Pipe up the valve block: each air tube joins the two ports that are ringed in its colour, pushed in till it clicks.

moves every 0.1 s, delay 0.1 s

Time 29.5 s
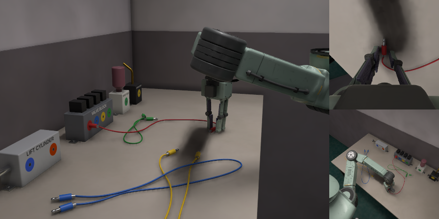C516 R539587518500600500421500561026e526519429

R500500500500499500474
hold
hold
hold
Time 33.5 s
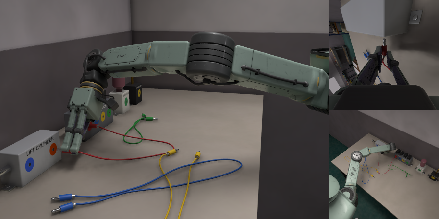C516 R442579451481573434520569570012e523522435

hold
R499500501
R497500501501500500500
R495501502
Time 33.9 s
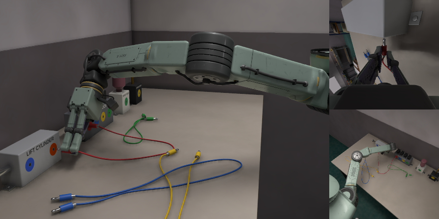C516 R441579451481573434519568570012e523522435

R494501502
R495500502
R495500502
R495500502
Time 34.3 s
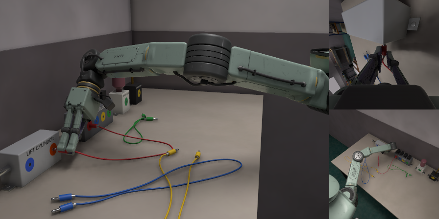C516 R439579452481573435519568571012e522523438

R494500501
R494500502
R493500502
R492500503
